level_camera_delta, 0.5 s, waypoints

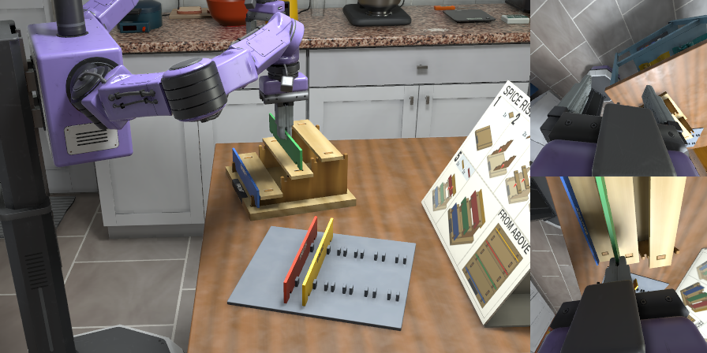R 30 518 1368, 1 100 -1, 97 -1 25, 4. L -5 448 1863, 0 100 0, 78 0 -63, 94. Base. Camera 689, -1 41 91, 100 2 0

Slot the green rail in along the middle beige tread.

R475543565501500500496 L500500500 B500500500
